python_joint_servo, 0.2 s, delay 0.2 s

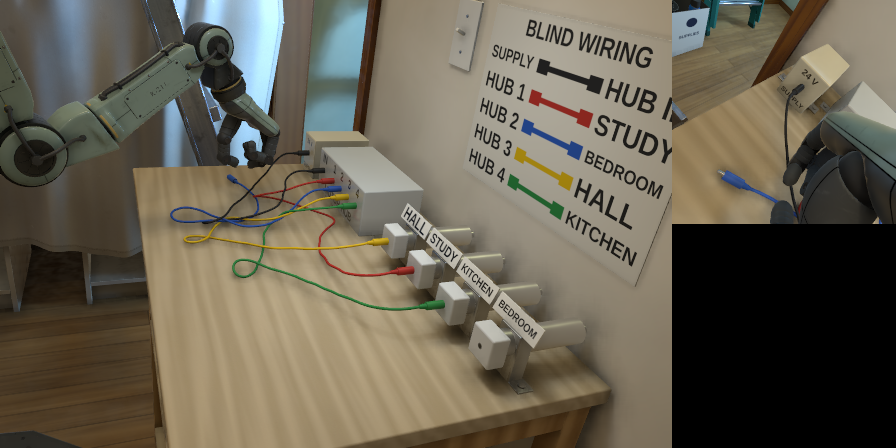R joints 4 11 112 -4 -96 6, 585 -24 888, -17 3 -98, 97 -19 -17, 9, tips 22 36 128, 24 77 131, 8 52 89, -14 49 80. Torso joints 664. Base. Camera -57 -919 1315, 65 62 -44, 72 -68 11
arm.servo_j([0.061, 0.188, 1.948, -0.067, -1.668, 0.113])
arm.gripper.move(0.009)
arm.move_thumb(0.022, 0.036, 0.128)
arm.move_index(0.024, 0.077, 0.131)
arm.move_middle(0.008, 0.052, 0.089)
arm.move_ring(-0.014, 0.049, 0.080)
torso.move(0.664)
base.move(0.000, 0.000, 0.000)

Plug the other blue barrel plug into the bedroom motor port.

arm.servo_j([0.054, 0.141, 1.943, -0.066, -1.563, 0.116])
arm.move_thumb(0.021, 0.036, 0.129)
arm.move_index(0.024, 0.076, 0.130)
